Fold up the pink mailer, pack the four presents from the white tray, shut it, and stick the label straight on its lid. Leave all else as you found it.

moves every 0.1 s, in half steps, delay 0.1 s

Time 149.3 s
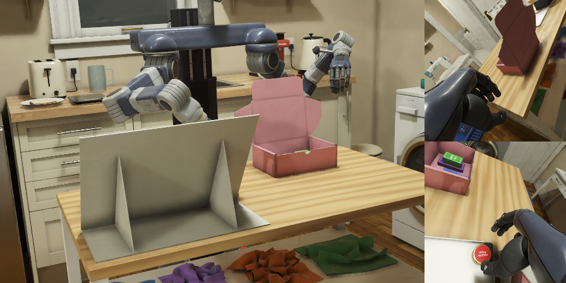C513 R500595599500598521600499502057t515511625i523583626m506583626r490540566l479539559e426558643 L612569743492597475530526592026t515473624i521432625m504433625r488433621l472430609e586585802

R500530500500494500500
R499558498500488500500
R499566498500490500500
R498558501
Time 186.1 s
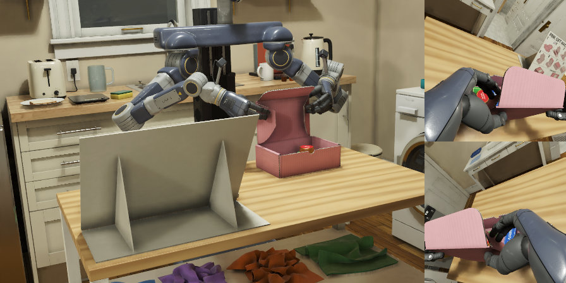C513 R536574670582541540533522408023t516528623i523566624m506566624r490540563l478540557e420581705 L573574686414541468457477587029t516475624i523430625m506431624r490459563l478460557e622587792

Rt500511498i499497500l501500499 L500500500t499491498i500505499m500506499r500500499
R500502500502498499500t499512498i499497500m500495499r500500499 L500502500500502500500t499491498i500505499m500506499r500500499l500500499
R500504500t499512497i499495499m500493498 L500504500t500490497i500505499m500507498
R500504500500498500500t499512496i500493498m500492497r500500499l500500499 L500504500501502502500t500490498i500505499m499507498r500500499
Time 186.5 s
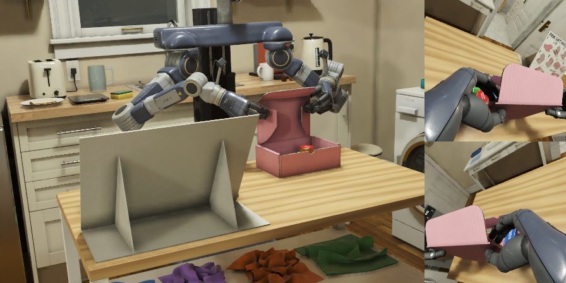C513 R536574670582540540534523409017t517532623i523564624m506564624r490541562l479540556e420581704 L573574686414541469457478588021t516470623i523434624m506435624r490459562l479460556e622587792

R500504500500498500500t499513496i500493498m500491497 L500504500t499490498i500505499m499507498
R500504500t498513496i499494499r500500499 L500504500500502500500t499490498i500505499m499507498r500500499l500500499
R498506501502498499500t498512496i499495499m499493498l500500499 L500504500500502500500t499489497i499506499m500507498
R497506499t498512496i499494499m499492498 L500504500500502500500t499489497i499506499m500508498
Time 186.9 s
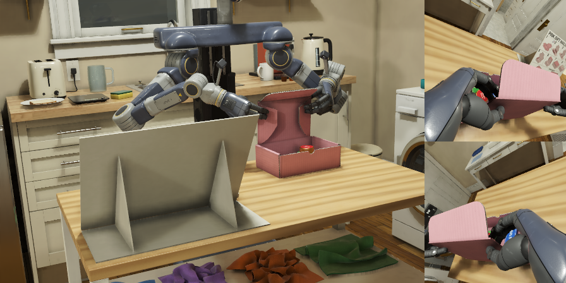C513 R536574670582540541535523409006t517538622i523559623m507559623r490541561l479540555e421582704 L573575686413540470459477588011t516465622i523439623m506439624r490459561l479460556e622588792

R497506499501498502500t498512496i499493498m499491497r500501499 L500504500502502499500t498488496i499506499m500508497r500499499
R497506499501498502500t498513495i499493498m499490496 L500506500503502501500t498487496i500505499m500508497
R500508500t498515494i499492497m499489495 Lt498486495i500505499m500508497
R500510500501498502500t499517493i499492497m499489495r499500499 L500508500500502500500t498485494i499506498m499509496l500500499
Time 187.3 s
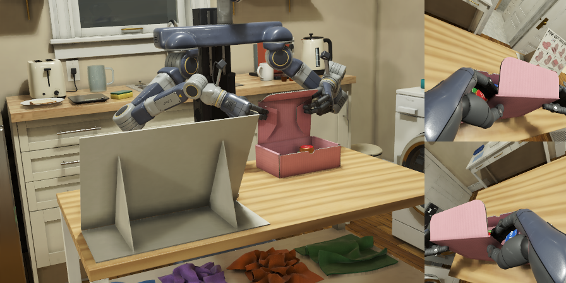C513 R536575670581539543536523410002t517540622i522556623m506557624r490542560l479540554e421582704 L573575686413540472460476589004t517462622i523444623m506443623r490458560l478460555e622588791

R498510501503496501500t499518492i499492497m500489495l500501499 L499508498t498483493i499507498m499510496r500500499
R498512501t499520492i499491497r500500499 L499510498502502499500t498482493i499508498m499511496
Rt499521491i499490496m499488495r500501498l500501498 Lt498480492
Rt498522490i498489495m498487494 Lt498478491i498509497m499512495r499500499l500499499
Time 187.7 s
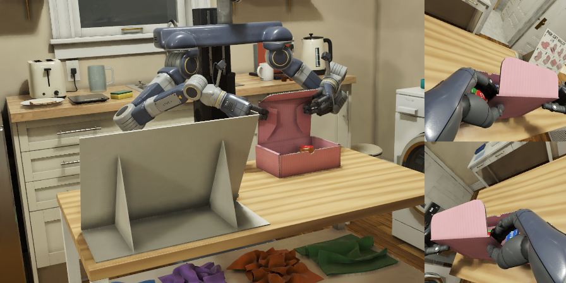C513 R536575670581539544538523410001t517540622i523556623m507557624r490542559l478541554e421582704 L574575685412539472461477589003t517462623i523445624m506444624r490458560l478460554e621588791

Rr500501498 Lt498476490i498510496m499513494r499499498
Rt497518493i498491497m500490496l500500499 Lt498478490i498509496m499512494l500499498
Rt497515494i499492497 Lt497482493i499506498m500508497r500499498
R500512500503498503500t496513496i499493498m500491497r500500499 L499510498504502500500t495488496i499503499m500505498r500499498l500499498
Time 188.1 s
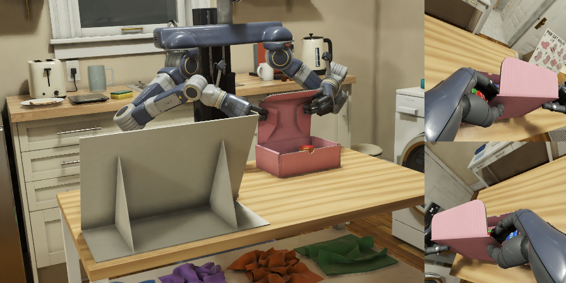C513 R536575669581539544538523410001t517540623i523555623m505556624r490543557l478541552e421582704 L574575685412539472462477589002t517462623i523445624m506444624r490458558l478459553e621588791

R509516484511498507500t495510496i499495498m500495498 L506514481514502503500t495491497i500502500m500503499
R515522467521498511500t495508497i499497499m500497499l501501499 L512520463524500506500t494493498i500501500m500502499
R519526459529500515500t495505498i500499499m500499500e523466448 L515524456528500511500t497495498i500499500m500501500
R519528459531500514500t497503499i500499500e526466450 L515524456530500512500t498497499i500499500m500500501
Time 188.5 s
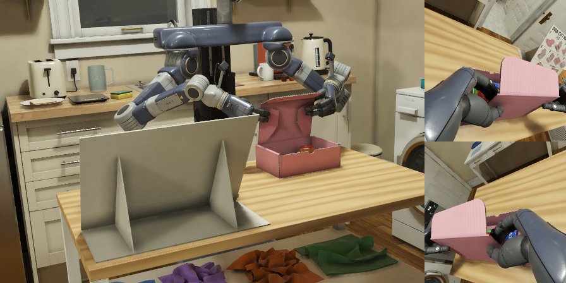C513 R538577666579538548537531413002t515539623i523555624m506556625r490543556l478542551e424580700 L575577682411539476463468587004t514463624i524444625m506444624r490457556l478458551e624585786

R516524468528500513500i500499500 L513524465528500511500t499498500i500499500m500499501r500501501l501501501
R511522477523500511500t499502499 L509522473525500510500m499500500r500501502l501501502
R509522479523500511500l500499501 L506520476522500509500t500498499r500501503
R511524479523500511500t499502500r500500501 L506522476522500509500t500498499m500500499l501501502
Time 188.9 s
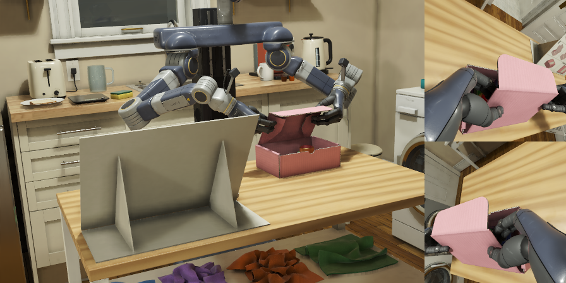C513 R541582658576534555533552421003t514538623i523557624m506556625r490543556l478542551e429574691 L579582674408534484467448579007t514464624i524442625m506444625r490458557l478459552e627580776

R509526479523500511500m500499499r500500502l500499502 L507526478522500509500t501499499r500501502l501501502
R509528484522500509500t500505499i500497499m500498499 L506526481522500509500t501497499i500502500r500501502l500501502e503480467
R510528486521500509500t499504499i500498500m500499500 L504526483521500509500t501492498i499503499m500502499r500500501l500500501
R508524486518498508500t499503499i500499500r500499501 L504524483518500508500t501486496i499506498m500505498r500499499l500499499
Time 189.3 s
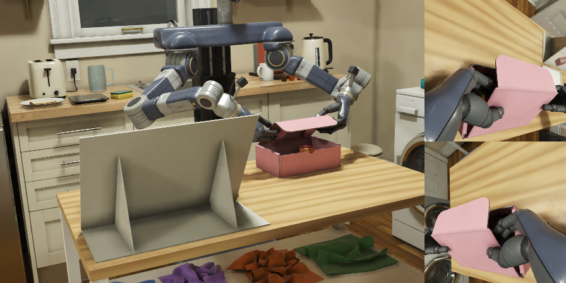C513 R543587653574530561529567432005t515536624i523557624m506554624r490543558l478541553e435572686 L581587669405530490471433568008t515466624i524442625m506444624r490459560l479460554e628576769

R506514493510500505500t499502499m500501500r500499501l501499501 L503514490512500504500t501484495i499507498m499506498r500499497l501499498
R503502501t500501500i500500499r500499502l501499502 L499502498502498499500t501486496i499507498
R497486514488500496500t500501500i500501500m500502501r500499503l501499503 L494486513490498495500t501489496m500502499r500499497l500499498
R492474524478500491500t500501500e470504518 L489474523478500491500t500492498i499504499m500501500
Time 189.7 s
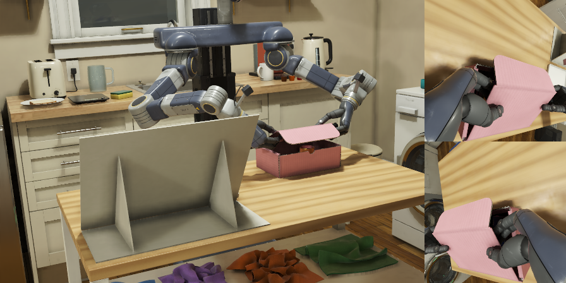C513 R544590651573527563526574438005t515536624i523558625m506555624r490542559l479540554e438571684 L581590667404527492474426562003t515463624i524442625m506447623r490458558l479459553e627574765

R488468530472500489500t500502499i500498500e466508523 L485470529472500489500t500495499i499503499m501500500
R488468530472500487500i500498500r500500501e469512526 L486470531472500487500t499498499i500502499m500499500
R490468529472500487500t500501500l500500501 L485470529472500487500t499499499m500499500r500501501l501501501
R491472527475500490500t500501500i500499500r500500501 L486474526474502488500i500501499r500501502l501501502
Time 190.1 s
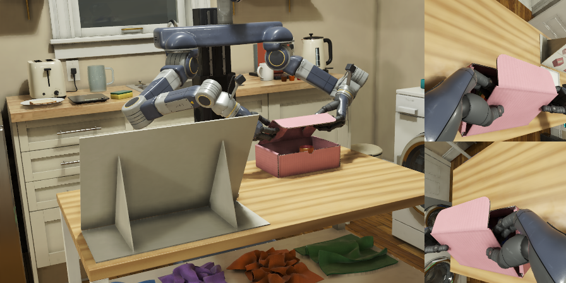C513 R542584656575533558531559426007t515535624i524559625m506556625r490541562l479540556e431573689 L579584672406533486468440574004t515463624i523442625m506445624r490457557l478458552e628577773

R494482517485498493500 L492482518483502494500r500501503l501501503
Rr500500501l500500501 L496492508493500498500t500494498i499502499m500502499
Lt501490497i499504499m500505498r499500500l500500499
Rr500500501 L500500500r500499498
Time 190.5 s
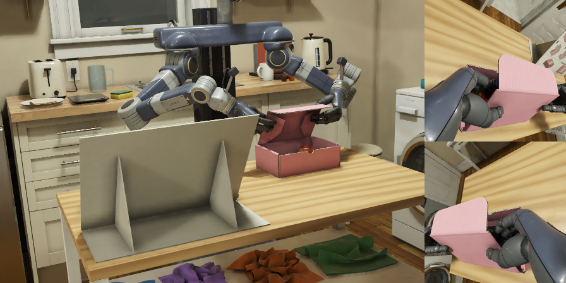C513 R541581659576536554534548419008t515535625i524559625m506556625r490541563l479540557e428575692 L578581675408536482466452581006t514464624i524443624m506444624r490458560l479459554e627580778

Lt502490497i499504499
Lt501491498r500499498l500499498
Rt500501500 Lt501495499i500502499m500502499r500500499l500500499
Rt500499500i500499500 Lt500500499i501500500m499500500r500501501l500500501
Rt500498500i500502500m500502500 Lt500502500i500498500m500498500
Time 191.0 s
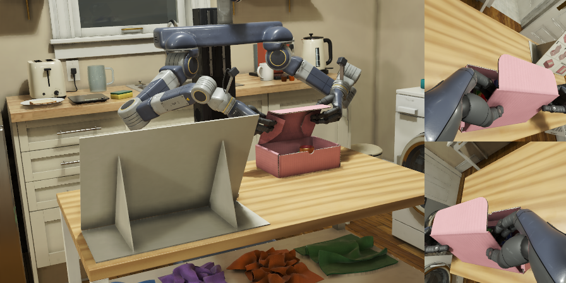C513 R541581659576535554535548420008t515535625i524559626m506557626r490541564l479540558e428575692 L578581675408536482466452581004t514464624i523444624m507445624r490457557l478459552e627580778

Rt500497500i500503500m500503500 Lt500503500i500497500m500497500
Rt500497500i500505500m500505500 Lt500503500i500496500m501496500
Rt500493500i500508500m500509500 Lt500507500i500491501m500490501r500500502l500500501
Rt501489499i500512500m500512500r500500501l500500501 Lt501511500i500487501m500487501r500502503l501501504
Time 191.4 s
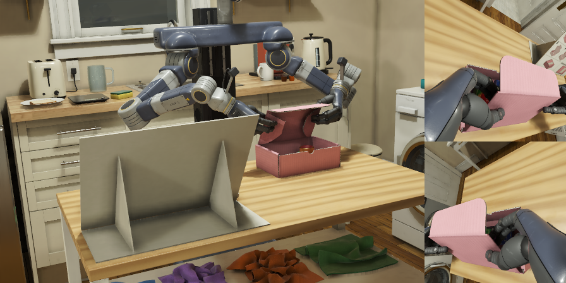C513 R541581659576535554535548420017t514530625i524563626m506561625r490541564l479540558e428575692 L578581675408536482466452581014t514469624i524439625m507441624r490458559l478459553e627580778

Rt501490499i499512499m500509500r500500502 Lt501511500i500487500r500502504l500501503
Rt501496500i499509499l500500501 Lt501509500i500490500r500502503l500500503
Rr500499501 Lt500501500r500500502l500500502
R488500496t500502500i500501500l501500501 L511498507t500498500i500499500r500500502
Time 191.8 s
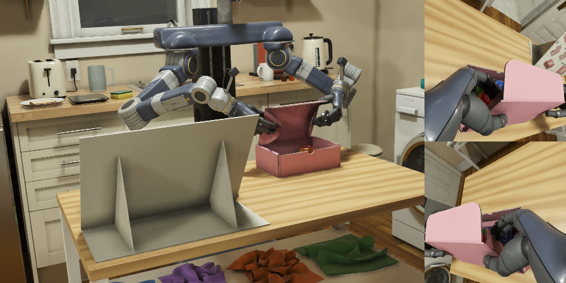C513 R541581659576535554535548420038t515521625i523577625m506571625r490541566l478540559e428575692 L578581675408536482466452581040t515481624i524424625m506429625r490461563l478460557e627580778

R468498484496500500500i501497501 L533498513497500499500t500496500i500505500r500500502
R452498480495502498500i501496501 L548498520495500498500r500500502l500500501e504500526
R446496482497500497500t500501500 L550498526495500498500t500492499i500503500m500504500r500499501l501501501
R445494484496500500500t500503500i500499500m500498500e475498520 L551498528495502498500t500491498i500502499m500504499r500499499l501501499
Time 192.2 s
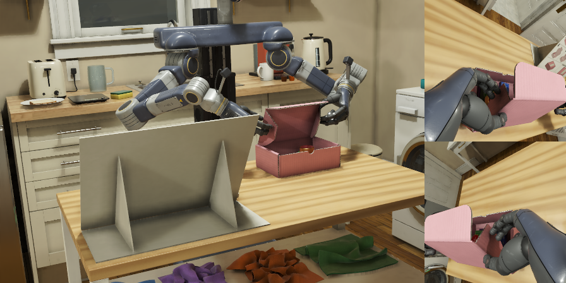C513 R532581655577536553535546418036t515522624i524574626m506571625r490540566l479539559e424577696 L587580679409536481465454582032t515476624i524428625m506430625r490460565l478460559e627581783

R444490487494500502500t500510498i499496499m500495498r500501498l500500499e475490518 L549498529495504498500t501490498i500502499m500504499r500500498l501500498
R454484492493500503500t499500500i500497500m500501500r499500500l500499500e479488512 L540500521487508494500t500505501i500501500m500497500r500500501l500500501
R474474499488500507500t500497500i500498500m500502500r500500501 L527504509479514489500m500496501
R491470504482500509500t500495501l500500501 L513510501474518486500
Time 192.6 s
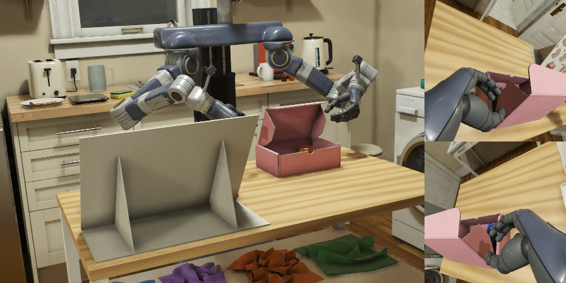C513 R523578653577540551534542416029t515526624i524571625m506569625r490540565l479539559e420575699 L595581683409538482467462586027t515472623i523429625m507431624r490460565l479461558e626582787

R500470504482500509500 L507510497472518487500
R500470506482500509500 L505510496470518488500
R501470508482500509500 L505510496470518488500
R501470508481500507500 L506510498472518487500
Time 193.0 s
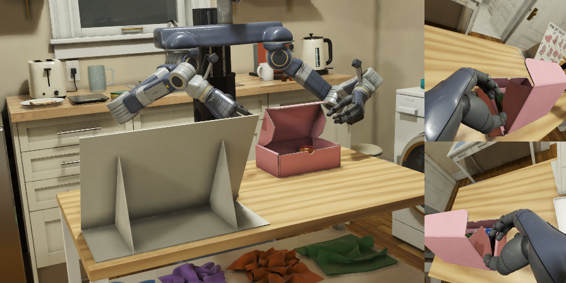C513 R523572654573552544531532411033t515523624i524571625m506571625r490540566l479539560e418569698 L597583682411544486477485596033t515477624i523429625m507429625r490460566l479461559e623586786

R501470508481500507500 L506510498471518485500
R500470506482500509500 L505510496469518486500e491508488
R500470506482500509500 L505510496470518488500
R501470508482500509500 L505510496472518487500
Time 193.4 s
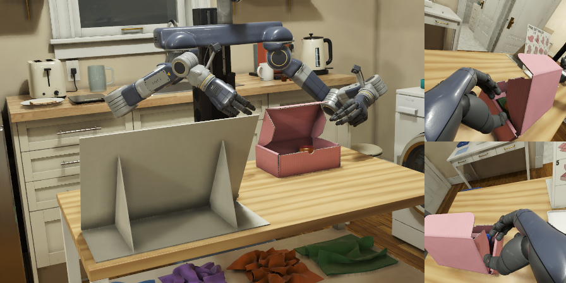C513 R523566654570562536529522407033t515523624i524571625m506571625r490540566l479539560e416564696 L599586681414550488490508599033t515477624i523429625m506429625r490460566l479461559e621589784

R501472508482500509500e495468491 L503510497471518485500
R503472507481498507500e496466491 L506510498469516486500
R505472509481500507500 L504512499472518487500
R511474511480500510500 L503510497472518487500
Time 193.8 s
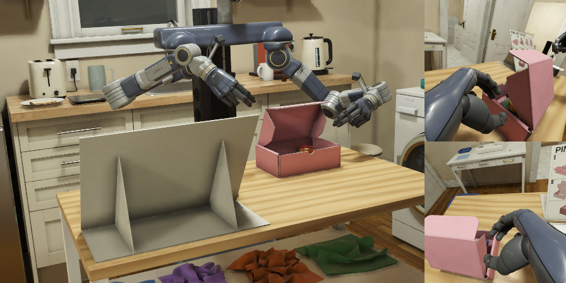C513 R523560655566570527529510405033t515523624i524571625m506571625r490540566l479539560e415557694 L600589680418556487505530595033t515477624i523429625m506429625r490460566l479461559e619591781

R513476512480500510500 L502508495471518485500
R519480512480500510500 L503510497471518485500
R526484514478500510500 L501510497470518488500
R539490519476500511500 L498510494470518488500
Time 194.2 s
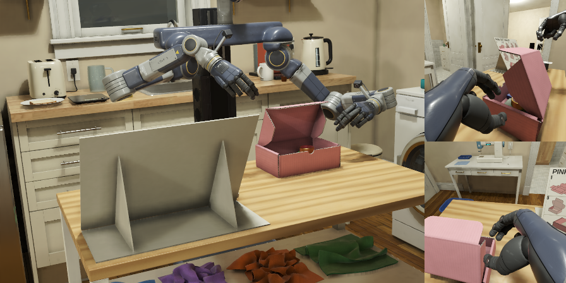C513 R527556657560579516528498404033t515523624i524571625m506571625r490540566l479539560e417549691 L601591679422561485522548585033t515477624i523429625m506429625r490460566l479461559e618591776

R554496525474500512500 L497510493472518487500e503488475
R566502527474500512500 L496510495471518485500
R570504527473500512500e572452452 L496510495471518485500
R571506529473500512500e583452454 L493510494472518487500
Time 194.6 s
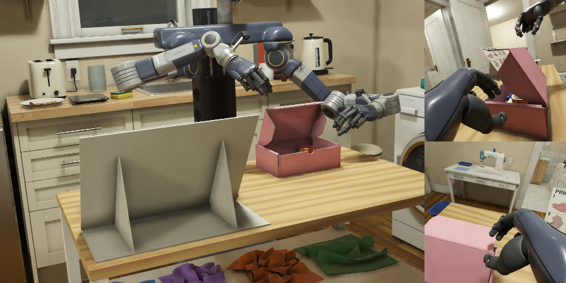C513 R539556661552585500529482406033t515523624i524571625m506571625r490540566l479539560e426541683 L601594677427565482539562568033t515477624i523429625m506429625r490460566l479461559e618590771

R571506529473500512500e595458458 L493510494472518487500
R571506529473500512500e604466463 L493510494471518485500
R570504527473500512500e607464473 L495508493469518486500
R570504527473500512500e613464483 L495508493470518488500
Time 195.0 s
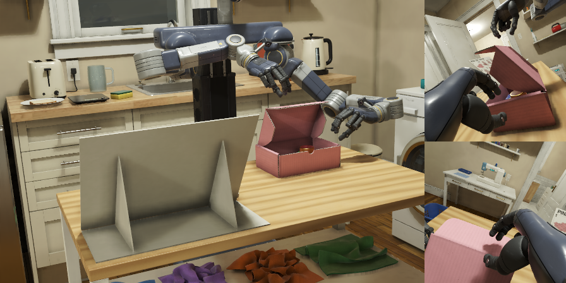C513 R554558666544588482532466412033t515523624i524571625m506571625r490540566l479539560e446531674 L600596675431568477554570547033t515477624i523429625m506429625r490460566l479461559e618588765

R570506527473500512500e614472491 L493510494472518487500
R553504523478500508500e589482499 L494508496479514489500
R524502512489500504500
hold
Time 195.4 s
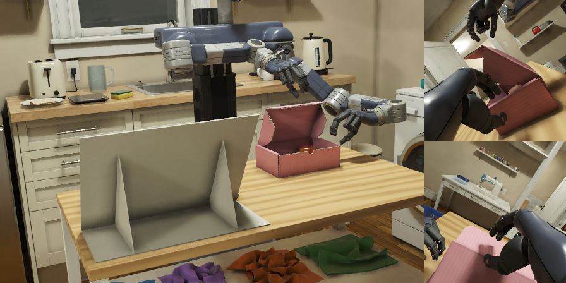C513 R567559671537586466535453419033t515523624i524571625m506571625r490540566l479539560e469525671 L599599673433569472563572527033t515477624i523429625m507429625r490460566l479461559e618585759

hold
R496498501 L496498501500500500500
hold
R500502500t500496500i500504500m500504500 L496500500
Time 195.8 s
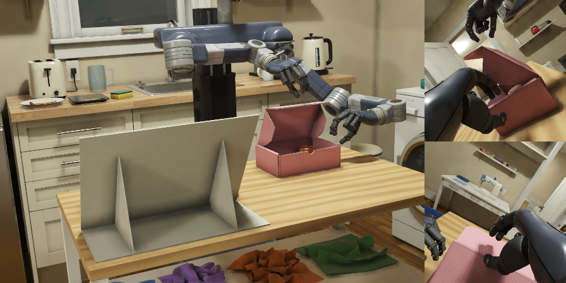C513 R567559671537586466535453419033t515523624i524571625m506571625r490540566l479539560e470525671 L599598673434569472564572527033t515477624i523429625m506429625r490460566l479461559e618585759

R507516489508500504500t500488500i500512500m500512500 L482508492
R513530478515500507500 L471518485
R511532479512500504500 L477524489499500498500
R505524485 L490524497
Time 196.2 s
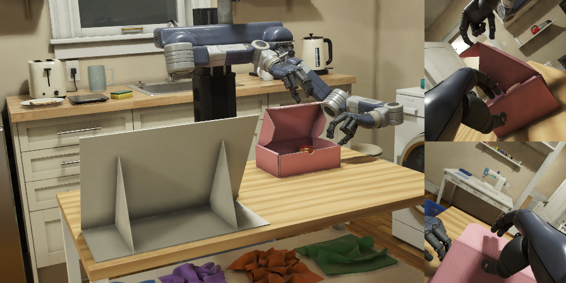C513 R569564667534590473536461416056t515512624i524582625m506582625r490540566l479539560e470528671 L595602671434569472564572527033t515477624i523429625m506429625r490460566l479461559e616586758

R502518493 L496514501
R500518496503500501500
R503518486510502505500e502504499 Lm500503500
R509518478520500507500e500500500
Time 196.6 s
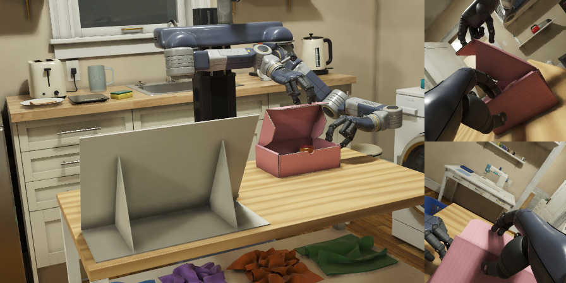C513 R570568666533591475537463415057t515511624i524583625m506583625r490540566l479539560e470530671 L595603671434569471564572527035t515477624i524428625m506427625r490460566l479461559e616586758

R510518475522500509500 Lm500504500
R510518475525500510500 Li500502500
R510518475525500510500 Lm499505499
R510518475525500510500 Li500503500
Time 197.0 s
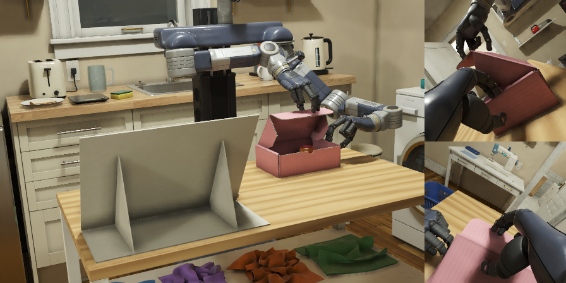C513 R572572661526596491538481410057t515511624i524583625m506583625r490540566l479539560e471531671 L595603671434569471564572527035t515477624i524428625m507427626r490460566l479461559e616586758

R508522476525500510500
R506526476526500512500m500499501 Lm500505499
R507530478528500511500e524510502
R507530480528500511500 Lm500506499
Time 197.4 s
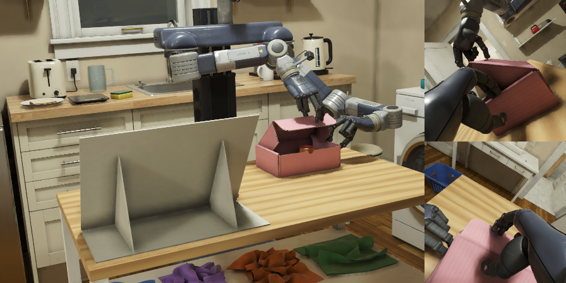C513 R574578656518598510539502408057t515511624i524583625m506583625r490540566l479539560e475534670 L595603671433569471564572527034t515477624i524429625m506427625r490460566l479461559e616586758

R507528480528500511500
R506528481528500511500
R503528490530500512500m500501500 Lm500506499
R499524503531500514500
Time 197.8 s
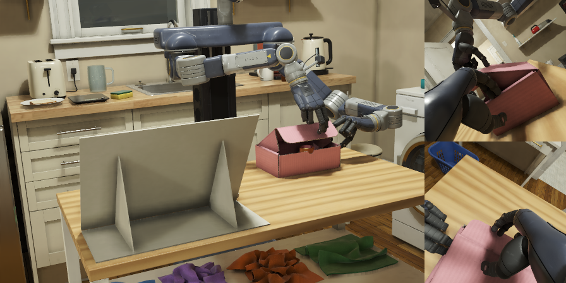C513 R576584652510595531538525411057t515511624i524583625m506582626r490540566l479539560e481538671 L595603671433569471564573527034t515477624i524429625m506428625r490460566l479461559e616587758

R492520514523500511500 Lm500507499
R489514521513500506500
R488512526503500501500
R488516526497500497500m500498499 Li500502500
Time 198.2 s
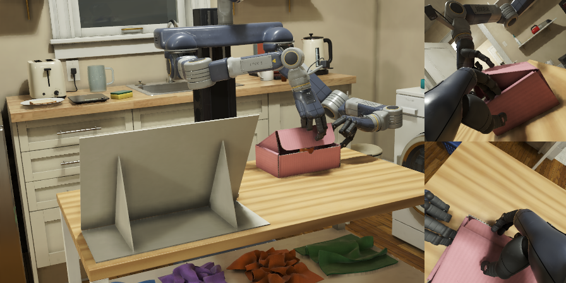C513 R574588656503589545536541416058t515511624i524583625m506585626r490540566l479539560e486540672 L595603671433569471563573527034t515477624i524429625m507428626r490460566l479461559e616587758

R492524514495500498500e484510497
R498528501497500499500m500497499e494510500 Li500502500
R501520497m500497500e504508500 Lm499507499
R501510502r499500500
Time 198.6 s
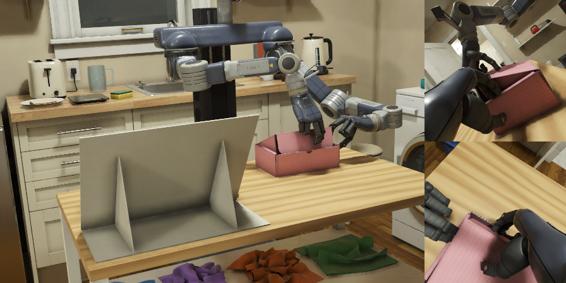C513 R573592657505591542537537415059t515511624i524583625m506585625r490540566l479539560e483542672 L595603671433569471564573526033t515477624i524430626m507428626r490460566l479461559e616586758

Rm500496500
Lm499508498
R500502504497500499500i500499500r500500501
R501504502487500494500m500495500
R501508502477500489500 Li500501500
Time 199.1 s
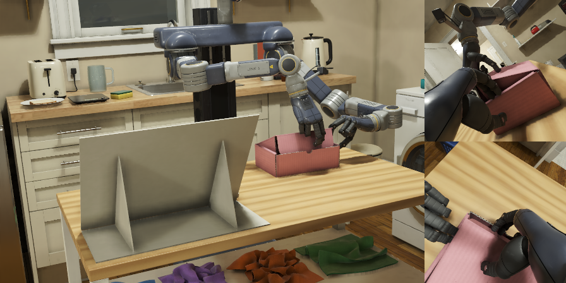C513 R573593657505591541537537414058t515511624i524583625m506584625r490540566l479539560e483542672 L595603671433569471564573526033t515477624i524430626m506428626r490460566l479461559e616586758

R501510502472500487500
R500510500470500488500 Lm499508497
R500512500469502486500m500499499e480498497
R500518500469502486500t500503500m500502500
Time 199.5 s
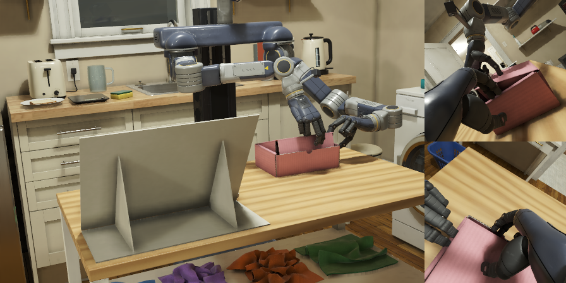C513 R574594656513596523539517409058t515509624i524583625m506580625r490540566l479539560e478543671 L595603671433569471563573526033t515477624i524429626m506429626r490460566l479461559e616586758

R500518500467500487500m500503500 Li499501499m500508497
R499510503469500486500
R499508503474500488500t501503500
R498506501482500492500
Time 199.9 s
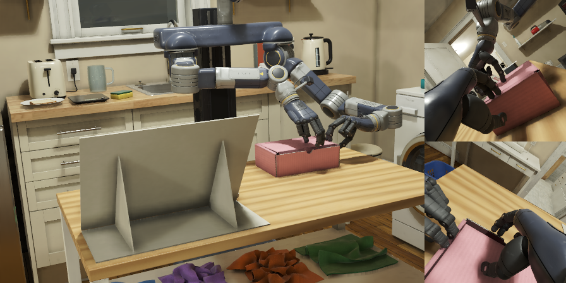C513 R574597656522598501539493408058t515510624i524583625m506582625r490540566l479539560e474544670 L595603671433569471563573526033t515477624i523430625m506429625r490460566l479461559e616586757

R500504500490500495500
Rt500503500
Li500500501m500508498
hold
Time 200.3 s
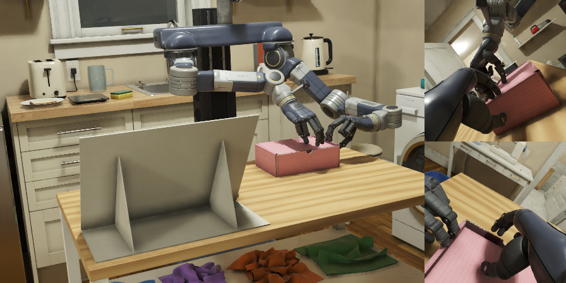C513 R574597656526596494539484409057t515510624i524583625m506583625r490540566l479539560e473545670 L595603671433569471564572526033t515477624i523430625m506429625r490460566l479461559e616586757

R499500496t500506500i500496500m500496500 Lt500496500i501498501m500504499
R494472496498498501500t501507500i500497500m500497500r500500499l500500499e497476499 L501500502m500501500
R487442494497494503500t501521497i499490499m500491498r500500497l500500498 L500494504503500497500t500496500i500499500m500501500
R463442493498484511500t503535491i499482497m499483496l501500497 L500486504502500495500t500495499i499506499m500505499r500500499l500500499
R443466489501474519500t500496501i500500501m500500501r500500501l500500501 L498480507t500494498r500500498
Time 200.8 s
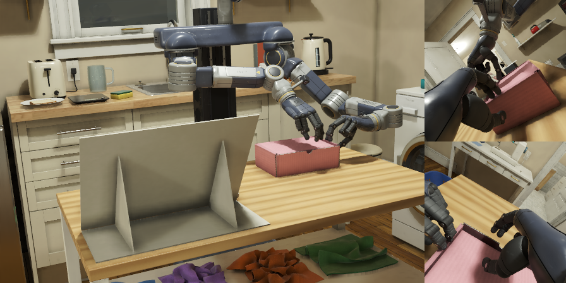C513 R572590655523597494543485411036t516525623i523575625m506576624r490540565l478539559e469539670 L595602671434570472564571527030t515473624i524428626m506428626r490460566l479461559e616586758

R434484489503470520500t499484503i501506501e439474504 L498480505500500496500t500493498i500507499m500506498r500500497l500500498
R433496487501470521500e445478506 L500482504t501493499i500505499m500504499l500500498
R435502486501472521500e450478508 L500482504501500497500t500500501i500501500m500501500r500500502l500500501
R436502488501470521500i500501500l501500500 L500482504501500497500t501487496i499507498m499507498r500499500l501500500
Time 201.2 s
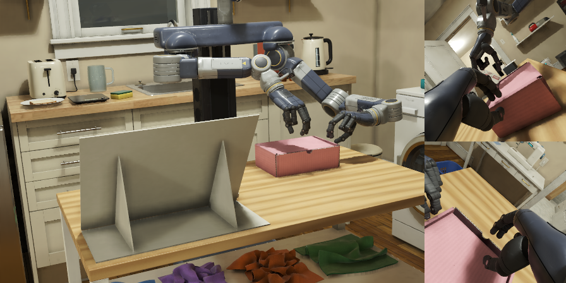C513 R559587652510599498560493421044t515518624i524577625m506577626r490540566l478539560e459535671 L595599672436572473566570528016t516466622i523436625m506435624r490460563l478461557e617585759

R434500489502470523500 L500482504501500497500t499507502i500498501m500499501r500500502l500500502
R434502489502470523500 L500482504501500497500i501497501l500500501
R434502489502470523500 L498484505502502495500e509486501
R434502489502470523500 L498488505502502495500
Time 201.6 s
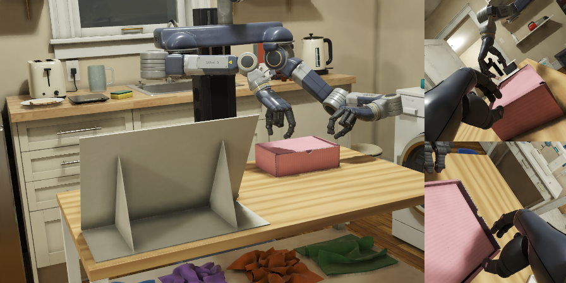C513 R545588649494600500577505436047t515516624i524577625m506578626r490540566l479539560e449532673 L596596672437573474568568528017t515468624i523436625m506435624r490460565l478461559e618585760

R436502488501472521500 L496490506502500495500
R436504490501472521500e476496509 L494492507502500493500
R434504490502470523500e478494508 L494490507502500493500
R434502489502470523500e484492508 L496490506502500495500
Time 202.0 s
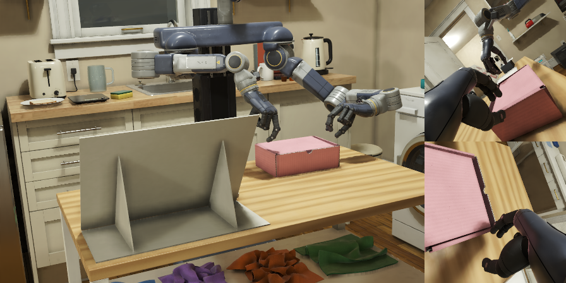C513 R530588647478598498587519454047t515516624i524577625m506578626r490540566l479539560e442531675 L595594673441577475571564529023t515472625i524435625m506434625r490460566l478461559e620583761

R434502490504470522500 L496492506502502495500
R434504490502470523500 L496492506502502495500
R434502489502470523500 L493490505502500493500
R434504490502470523500e486490507 L494492507502500493500
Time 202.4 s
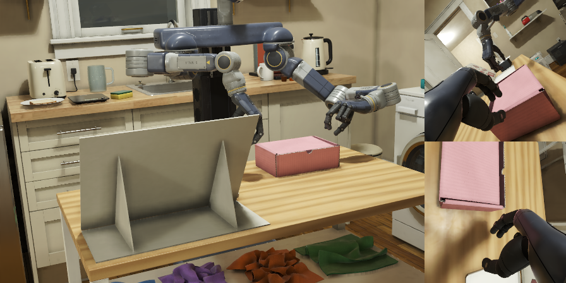C513 R513589643461592492590536477047t515516624i524577625m506578626r490540566l479539560e436530678 L594592674444580477574560530023t515472625i524435625m506434625r490460566l478461559e621583761

R434504490501472521500 L494490507502500495500
R434502490501472521500 L496490506502500495500
R435504492502470523500 L495492504502502493500
R433504491502470523500 L493492505502502493500
